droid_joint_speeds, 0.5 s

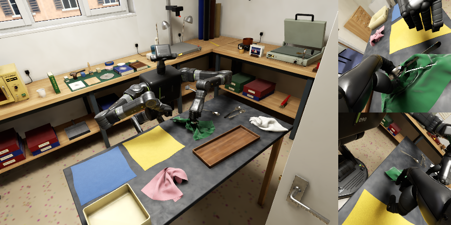R joints 88 67 -56 127 121 -80 -32, 333 -183 83, 0 0 -100, -8 100 0, 17, tips 17 24 106, 17 70 108, 7 43 75, -10 40 66, -21 39 59. L joints 104 26 -80 105 89 -65 14, 459 -43 77, 0 0 -100, -39 92 0, 2, tips 17 -39 123, 24 -58 125, 6 -53 125, -10 -42 56, -22 -41 51. Torso joints 177. Base. Camera 1252 -754 823, -70 46 -54, 59 80 -8

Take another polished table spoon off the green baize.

[0.02, -0.13, 0.00, -0.07, 0.04, -0.08, -0.08, 0.82, 0.000, 0.000, 0.000, 0.000, 0.000, 0.000, 0.000, 0.000, 0.000, 0.000, 0.000, 0.000, 0.000, 0.000, 0.000, 0.00, 0.00, 0.00, 0.00, 0.00, 0.00, 0.00, 1.00, 0.000, 0.000, 0.000, 0.000, 0.000, 0.000, 0.000, 0.000, 0.000, 0.000, 0.000, 0.000, 0.000, 0.000, 0.000, 0.000, 0.000, 0.000, 0.000]
